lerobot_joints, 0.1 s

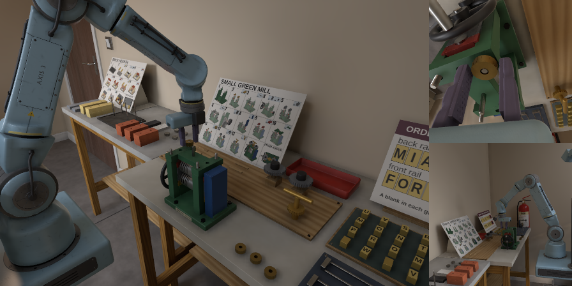R joints -3 19 -19 112 -7 59 63, 486 -93 1033, 0 1 -100, 99 -17 0, 32. Torso joints 517. Base. Camera 0 -670 1369, 64 64 -42, 71 -71 -1
{"j1.pos": -2.6, "j2.pos": 18.7, "j3.pos": -18.9, "j4.pos": 111.8, "j5.pos": -7.2, "j6.pos": 59.4, "j7.pos": 62.9, "grip.pos": 44, "t1.pos": 516.6, "forward.pos": 0.0, "left.pos": 0.0, "turn_left.pos": 0.0}

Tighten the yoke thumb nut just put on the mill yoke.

{"j1.pos": 1.2, "j2.pos": 18.1, "j3.pos": -12.8, "j4.pos": 112.0, "j5.pos": -9.8, "j6.pos": 59.4, "j7.pos": 39.5, "grip.pos": 44, "t1.pos": 516.6, "forward.pos": 0.1, "left.pos": 0.1, "turn_left.pos": 0.0}
